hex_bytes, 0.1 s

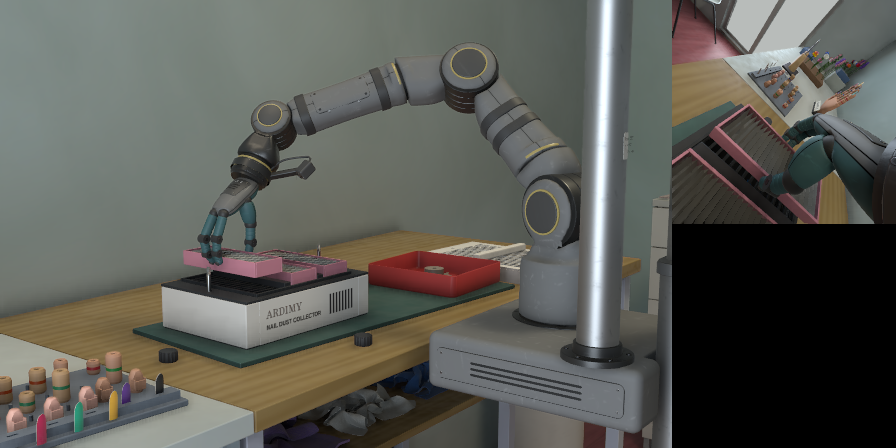R -157 259 1368, 0 100 0, -66 0 -75, 51, tips 13 8 104, 17 71 105, 3 72 105. Base. Camera 385, 0 15 99, 100 1 0

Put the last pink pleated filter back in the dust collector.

81380081B8008008008C3800800800800800800800800800800800800
